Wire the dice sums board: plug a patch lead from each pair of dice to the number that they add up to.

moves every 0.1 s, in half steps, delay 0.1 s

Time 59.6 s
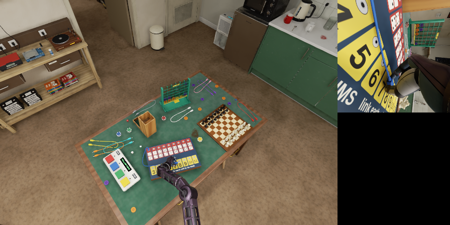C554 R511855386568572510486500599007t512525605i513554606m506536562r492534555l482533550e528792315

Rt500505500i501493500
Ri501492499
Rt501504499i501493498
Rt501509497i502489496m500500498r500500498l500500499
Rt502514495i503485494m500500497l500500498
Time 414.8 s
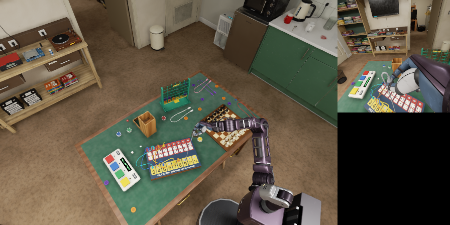C554 R537744388437568463450500586001t512530605i513550606m506537555r492535549l482534544e635746403

R478514473
R486512485
R492512492
R495508497
R497504497t502509498
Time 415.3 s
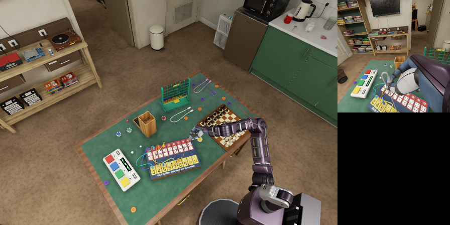C554 R532748384437568463450500586001t512530605i513550606m506537555r492535549l482534544e631744402

hold
hold
hold
hold
R498498507
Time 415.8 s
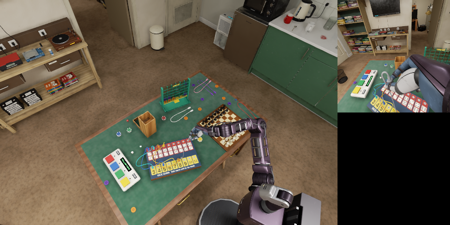C554 R532748384437568463450500586001t513530605i513550606m506537555r492535549l482534544e631744402

R494496518
R493494527
R493494529
R495494528
R496494524
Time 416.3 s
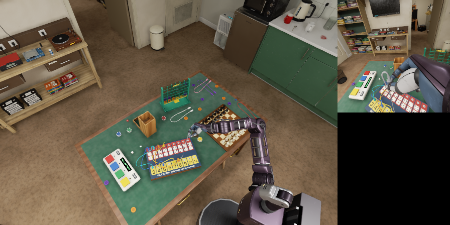C554 R531747389437568463450500586001t513530605i513550606m506537555r492535549l482534544e630745402

R497488519
R496482516
R496474518
R496466522
R495450526
